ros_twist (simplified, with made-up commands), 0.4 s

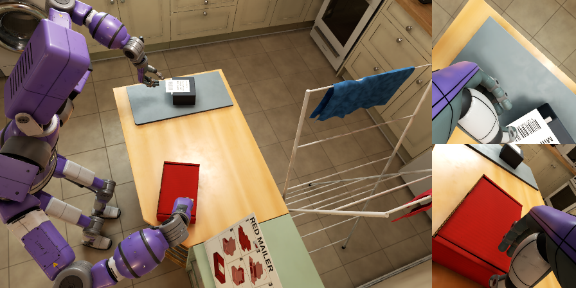R 534 -112 917, 11 2 -99, 0 100 2, 36, tips 15 21 124, 21 72 125, 4 73 126, -12 73 122. L 311 498 929, 77 19 -62, 60 15 79, 24, tips 15 -28 124, 23 -67 125, 6 -67 125, -10 -40 66. Base. Camera 580 -431 1986, 3 51 -86, 99 12 11

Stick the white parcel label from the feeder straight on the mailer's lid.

right_twist: {linear: {x: 0.000, y: 0.000, z: 0.000}, angular: {x: 0.00, y: 0.00, z: 0.00}}
right_gripper: {position: 0.036}
right_thumb: {thumb_x: 0.000, thumb_y: 0.000, thumb_z: 0.000}
right_index: {index_x: 0.000, index_y: 0.000, index_z: 0.000}
right_middle: {middle_x: 0.000, middle_y: 0.000, middle_z: 0.000}
right_ring: {ring_x: 0.000, ring_y: 0.000, ring_z: 0.000}
left_twist: {linear: {x: -0.003, y: 0.005, z: -0.002}, angular: {x: 0.00, y: 0.00, z: -0.01}}
left_gripper: {position: 0.026}
left_thumb: {thumb_x: 0.000, thumb_y: 0.000, thumb_z: 0.000}
left_index: {index_x: 0.000, index_y: 0.000, index_z: 0.000}
left_middle: {middle_x: 0.000, middle_y: 0.000, middle_z: 0.000}
left_ring: {ring_x: 0.000, ring_y: 0.000, ring_z: 0.000}
cmd_vel: {linear: {x: 0.000, y: 0.000}, angular: {z: 0.000}}
